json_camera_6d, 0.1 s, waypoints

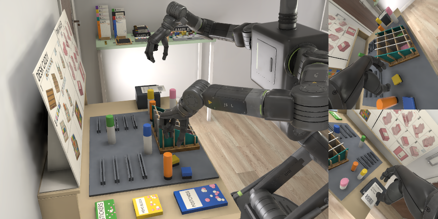R -27 -232 1476, 2 90 44, -90 21 -39, 40, tips 15 19 124, 24 74 126, 6 74 125, -10 40 66, -22 39 60. L 33 97 1095, -13 92 36, 49 38 -79, 45, tips 15 -17 124, 24 -77 126, 6 -77 125, -10 -40 66, -21 -40 59. Base. Camera 676, -2 -90 -44
{"right": {"position": [-0.027, -0.232, 1.476], "rotation": [0.444, 0.382, -0.810, -0.896, 0.214, -0.390], "gripper": 0.040, "thumb": [0.015, 0.019, 0.124], "index": [0.024, 0.074, 0.126], "middle": [0.006, 0.074, 0.125], "ring": [-0.010, 0.040, 0.066], "little": [-0.022, 0.039, 0.060]}, "left": {"position": [0.033, 0.097, 1.095], "rotation": [0.862, -0.072, 0.502, 0.489, 0.376, -0.787], "gripper": 0.045, "thumb": [0.015, -0.017, 0.124], "index": [0.024, -0.077, 0.126], "middle": [0.006, -0.077, 0.125], "ring": [-0.010, -0.040, 0.066], "little": [-0.021, -0.040, 0.059]}, "base": [0.000, 0.000, 0.000]}

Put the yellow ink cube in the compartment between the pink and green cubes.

{"right": {"position": [-0.027, -0.232, 1.476], "rotation": [0.447, 0.386, -0.807, -0.895, 0.214, -0.392], "gripper": 0.041, "thumb": [0.015, 0.019, 0.124], "index": [0.024, 0.074, 0.125], "middle": [0.006, 0.074, 0.125], "ring": [-0.010, 0.040, 0.065], "little": [-0.021, 0.039, 0.060]}, "left": {"position": [0.033, 0.141, 1.114], "rotation": [0.860, -0.072, 0.505, 0.492, 0.373, -0.786], "gripper": 0.045, "thumb": [0.015, -0.017, 0.124], "index": [0.024, -0.077, 0.125], "middle": [0.006, -0.077, 0.125], "ring": [-0.010, -0.040, 0.065], "little": [-0.022, -0.040, 0.059]}, "base": [0.000, 0.000, 0.000]}
